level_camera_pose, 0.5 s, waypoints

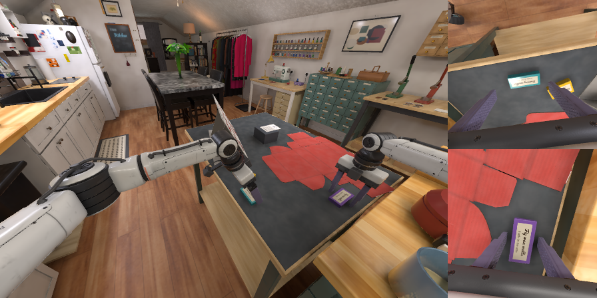R 482 503 394, 0 100 0, 50 0 -87, 70. L 97 454 392, 38 91 18, -44 0 90, 119. Base. Head 0 34. Camera 519, 0 57 82, 100 0 0
R621626348500600500550500413070 L524613348538591518456500590119 B500500500 E500500

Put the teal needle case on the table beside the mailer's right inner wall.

R619618349500600500547500412086 L526619350538591519455500589119
